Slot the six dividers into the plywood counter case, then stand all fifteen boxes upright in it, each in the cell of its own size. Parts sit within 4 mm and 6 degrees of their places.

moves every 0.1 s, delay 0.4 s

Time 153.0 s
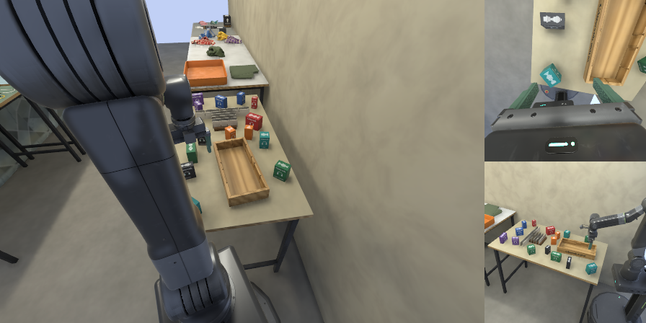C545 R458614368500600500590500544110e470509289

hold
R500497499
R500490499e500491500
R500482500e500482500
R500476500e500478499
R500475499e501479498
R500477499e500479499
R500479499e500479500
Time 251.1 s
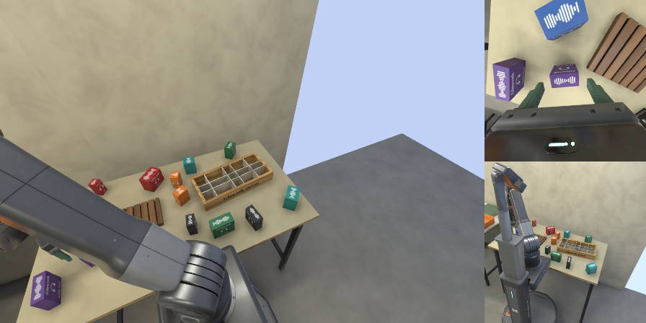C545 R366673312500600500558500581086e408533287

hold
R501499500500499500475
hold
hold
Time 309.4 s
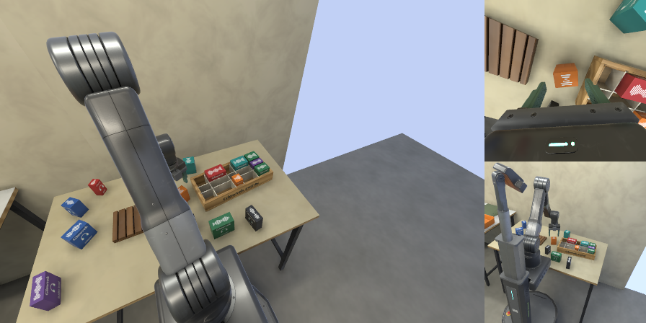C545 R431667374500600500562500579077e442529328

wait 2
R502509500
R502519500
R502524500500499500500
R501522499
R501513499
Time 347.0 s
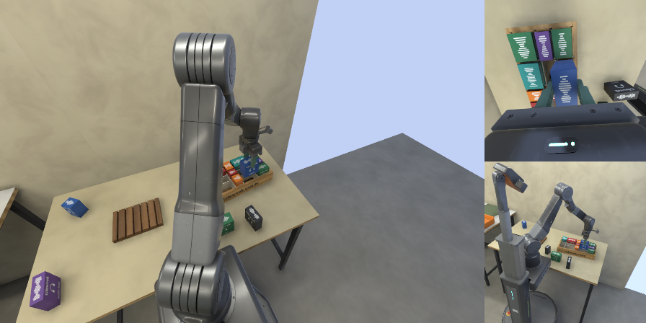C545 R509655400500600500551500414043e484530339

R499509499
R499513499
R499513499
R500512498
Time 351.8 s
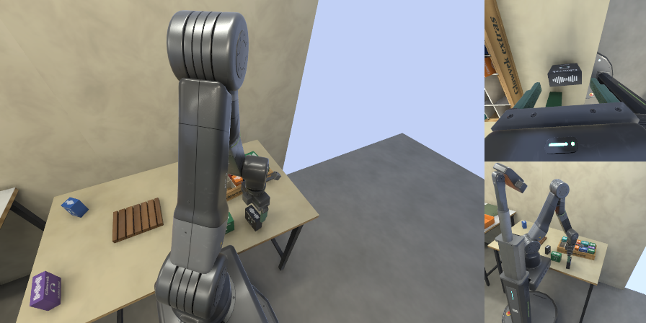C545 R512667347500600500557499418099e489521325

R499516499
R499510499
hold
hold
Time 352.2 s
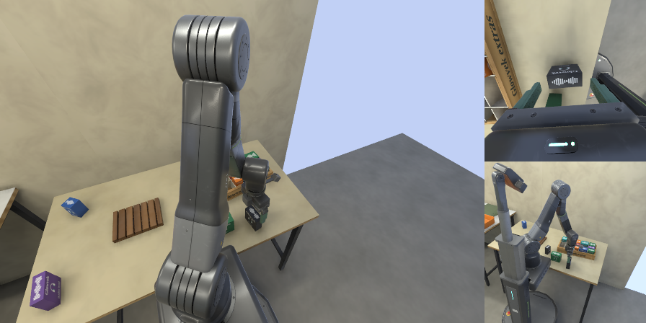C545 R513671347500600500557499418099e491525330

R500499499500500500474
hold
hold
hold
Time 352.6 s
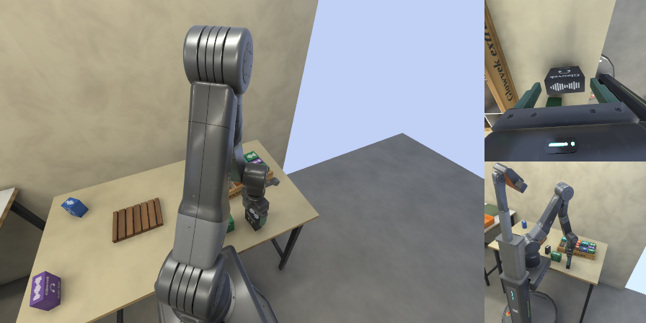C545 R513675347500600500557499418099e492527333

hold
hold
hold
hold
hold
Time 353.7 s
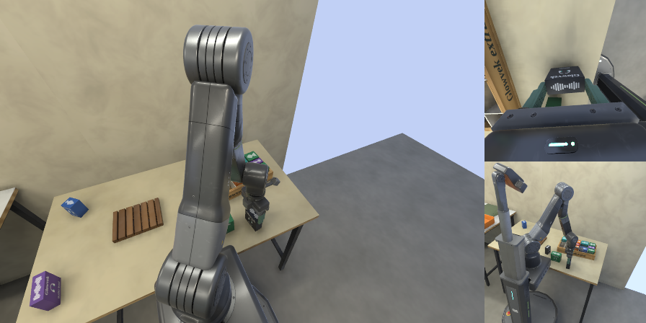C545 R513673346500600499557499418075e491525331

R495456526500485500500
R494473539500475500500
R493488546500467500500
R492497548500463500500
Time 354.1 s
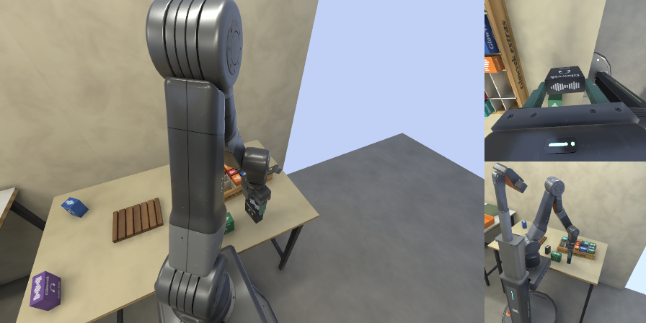C544 R512651351501600500562499422075e485515312

R492500548500462500500
R492500548500462500500
R492500548500462500500
R492499548501463500500
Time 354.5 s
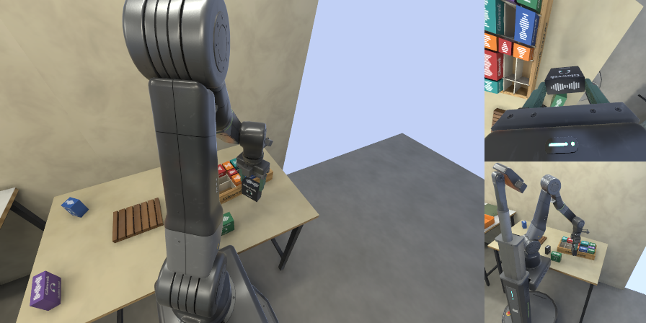C545 R509646367501600500589499454075e483516315

R493500548501463500500
R493502547501465500500
R492506544501469500500
R494511533501481500500
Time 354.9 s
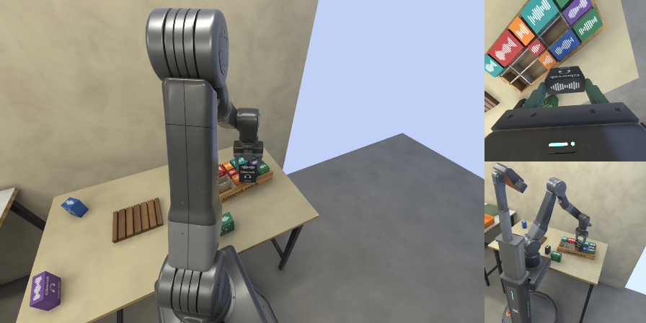C545 R506646389501600500600499509075e482522327

R497515519500492500500
R498510507
R499502501
hold
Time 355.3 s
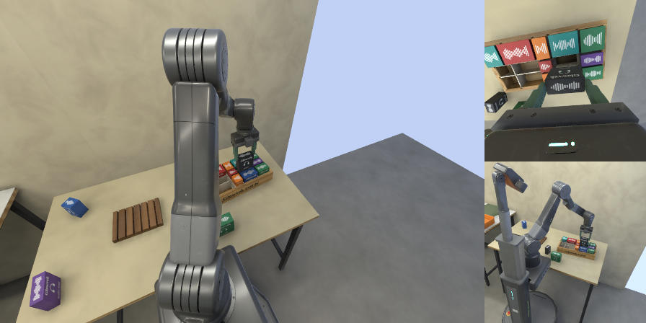C545 R504649407500600500587500550075e481530340

hold
hold
hold
R499504499
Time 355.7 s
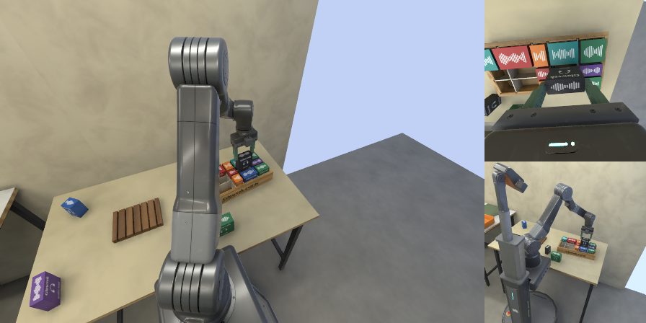C545 R503652409500600500586500552075e481532342

R499510499
R499514499
R500513499
R500511498
R500508498
R499506499
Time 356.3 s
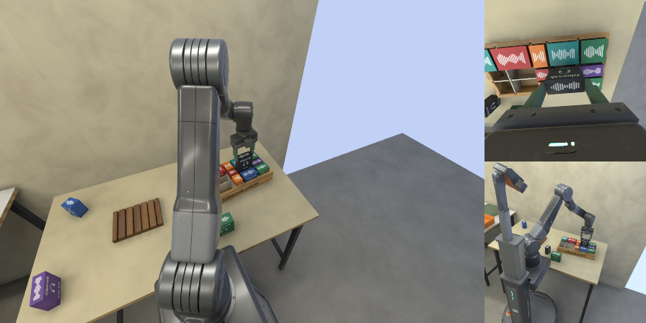C545 R503655409500600500586500551075e481534345

R499504499
hold
R500500499
hold
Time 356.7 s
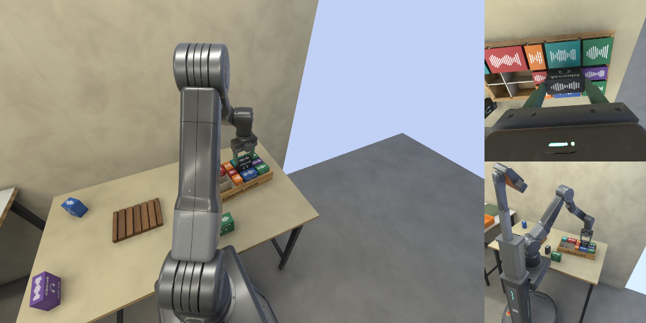C545 R503660409500600500586500551075e481536347

hold
R500505498
R499512498
R499517499
R499516499
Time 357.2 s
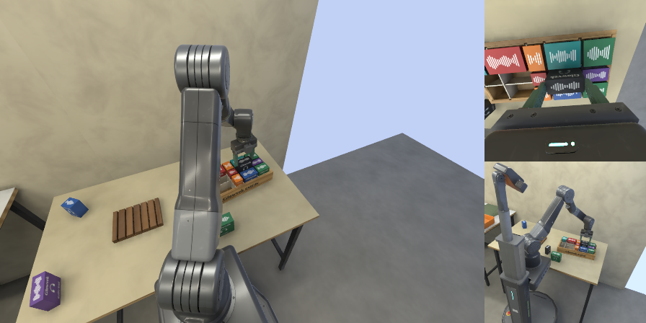C545 R503661409500600500586500551075e481537347

R500512498
R500508498501500500509
hold
hold
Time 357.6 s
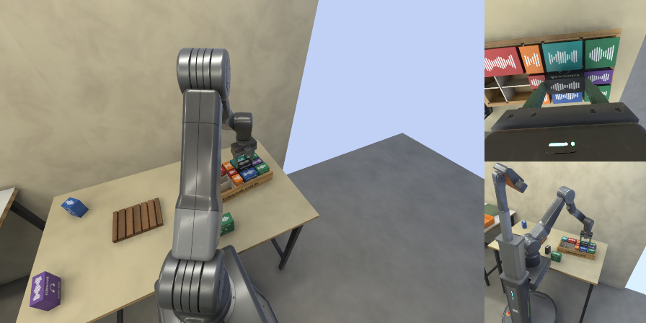C545 R503667409500600500586500551075e482540351

hold
hold
hold
R499498499500500500482
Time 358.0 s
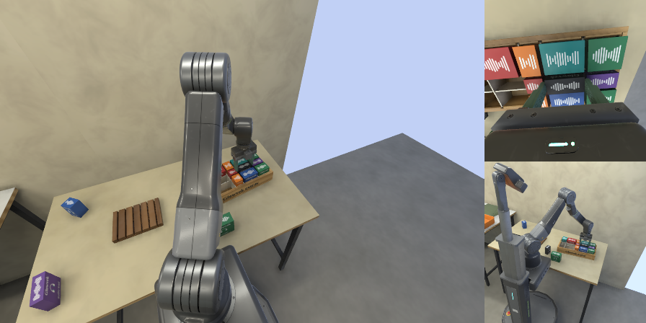C545 R503670409500600501586499551075e482541352

R497489499
R492480497
R477475493500499500500
R461477488500497500500
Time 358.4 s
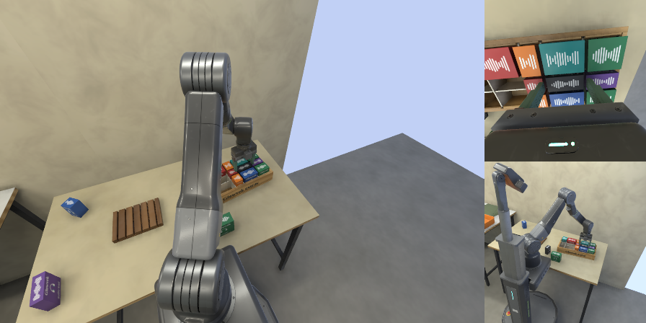C545 R503670409500600501586499551084e482541352

R448485485500495500500
R441494483500494500500
R439498483500493500500
R438499482500492500500
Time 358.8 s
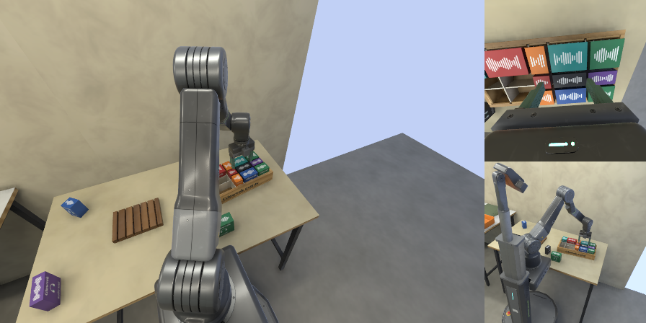C545 R496662408500600501585499552084e476534345

R438499482500492501500
R439499482500492501500
R439499482499492500500
R439499482499492500500
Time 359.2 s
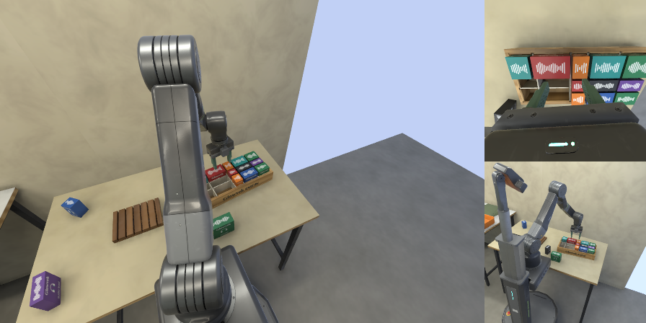C545 R471660401501600501580499560066e463530339

R439500483500492501500
R439500483500492501500
R439499483500492501500
R439499483500492501500
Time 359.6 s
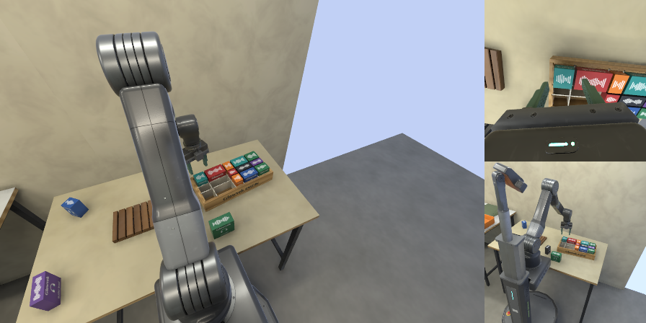C545 R445659394501600500572499569066e449530334

R439500482500492501500
R439500483500492501500
R439499483500492500500
R440499483500492500500
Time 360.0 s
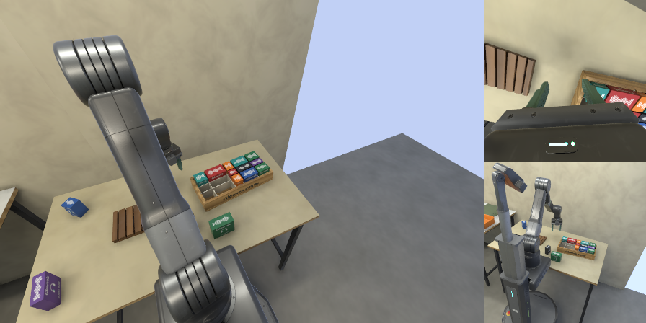C545 R418659386501600501563499578066e437531328

R440499483500492501500
R440499483499492501500
R439499483499492501500
R440500483500492501500
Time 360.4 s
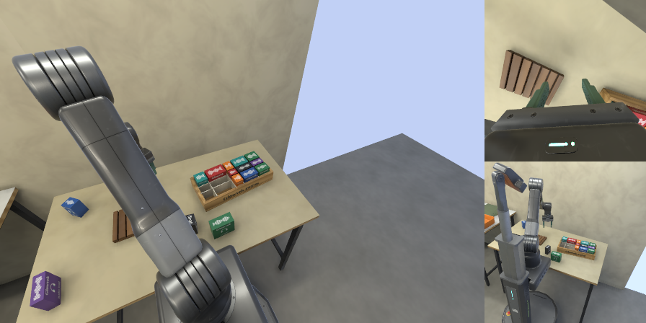C545 R392660379501600501553499585066e424535323

R440500483500492501500
R440499483500492500500
R440499483500492500500
R441500483500493501500
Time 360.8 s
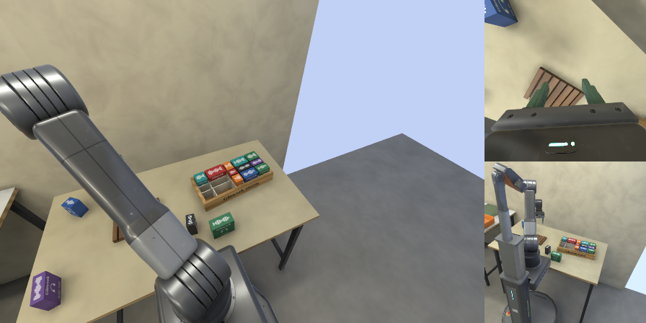C545 R365660372501600500543500590066e411542318

R445505484500495501500
R452510486500496501500
R467516491
R483517495
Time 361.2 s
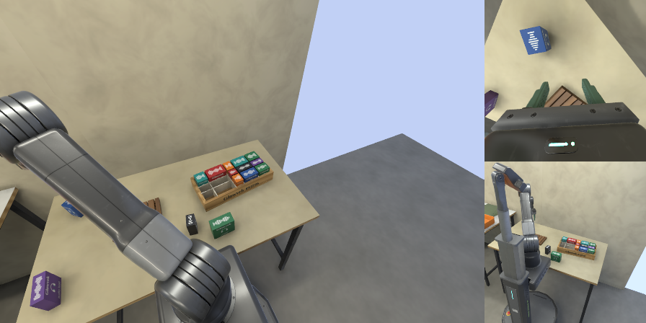C545 R339660365501600500532499595066e398553314

R495511499
hold
hold
hold
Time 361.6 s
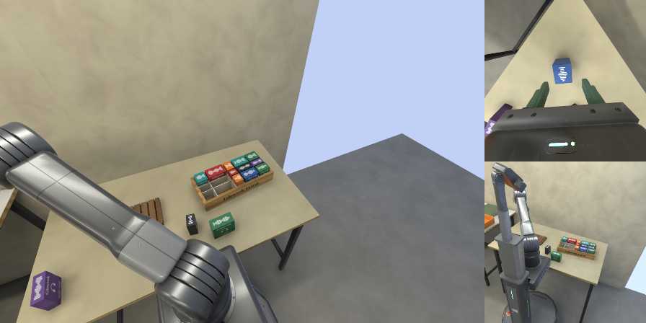C545 R321665360501600500527500596066e389566312

hold
hold
hold
R503499500
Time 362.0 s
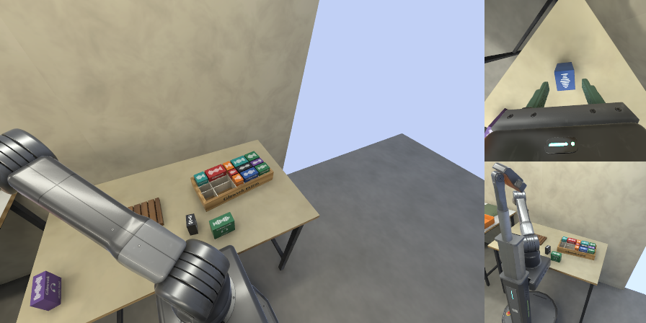C545 R320667360500600500527500596066e388567312

hold
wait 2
R503508499
R504518498500499500500
R503524498
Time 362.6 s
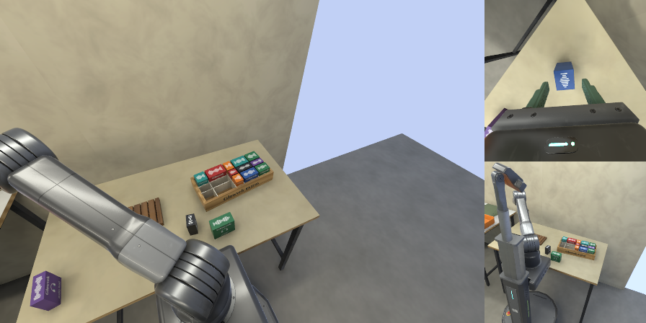C545 R320667360500600500527500596066e389566313

R501521499
R502513500
hold
hold
R501498499500500500475
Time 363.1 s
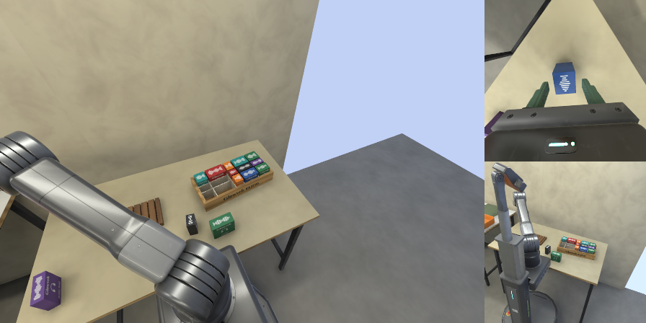C545 R321675360500600500526500596066e387570313

hold
hold
hold
hold
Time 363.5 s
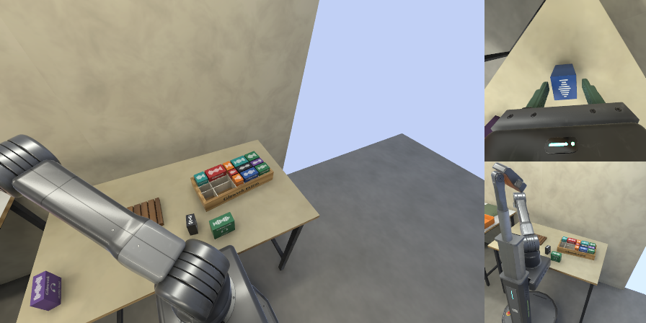C545 R321677360500600500526500596066e386571314

hold
hold
hold
R501489500
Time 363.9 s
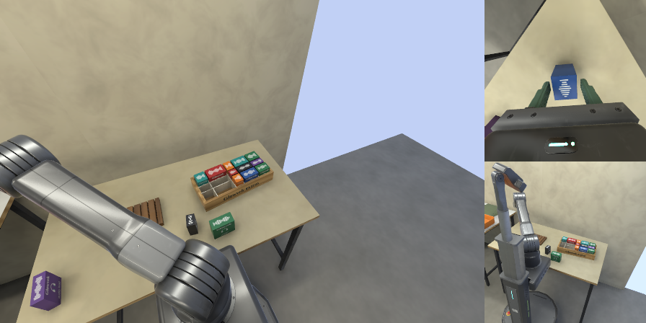C545 R321677360500600500526500596044e386571313

R501476500
R501460500
R504451499
R514447501
R528452502500498500500
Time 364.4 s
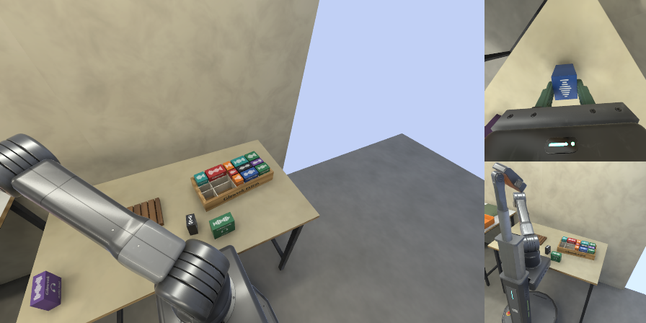C545 R321673360500600500526500596043e388568313

R545468504500495500500
R558486505500492500500
R564496506500490500500
R564498505500489500500
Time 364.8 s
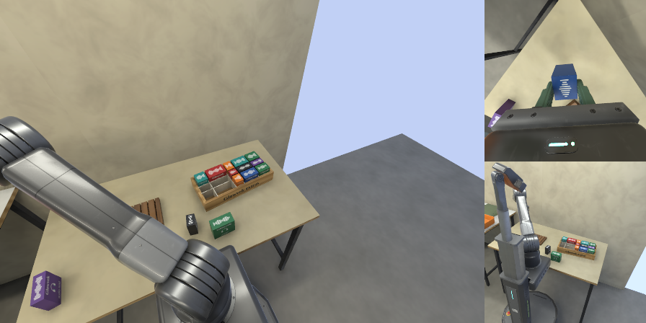C545 R329650360500600500524500597043e396554311

R564499505500488499500
R564499506500488499500
R564499506500489500500
R564499505500489500500
